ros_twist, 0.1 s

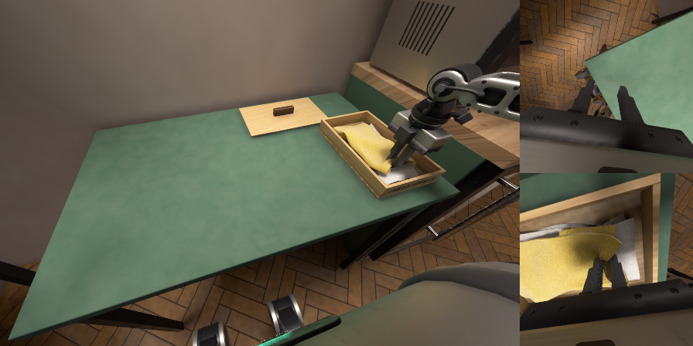R 359 -490 46, 1 -1 -100, -100 0 -1, 14. L 300 340 172, 0 0 -100, 80 -60 0, 40. Base. Head -17 49. Camera 115 -23 414, 63 -20 -75, -30 -95 0

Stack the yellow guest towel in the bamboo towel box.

right_twist: {linear: {x: -0.047, y: 0.001, z: 0.011}, angular: {x: 0.05, y: 0.05, z: 0.01}}
right_gripper: {position: 0.046}
left_twist: {linear: {x: 0.000, y: 0.000, z: 0.000}, angular: {x: 0.00, y: 0.00, z: 0.00}}
left_gripper: {position: 0.040}
cmd_vel: {linear: {x: 0.000, y: 0.000}, angular: {z: 0.00}}
head: {pan: 0.00, tilt: 0.00}
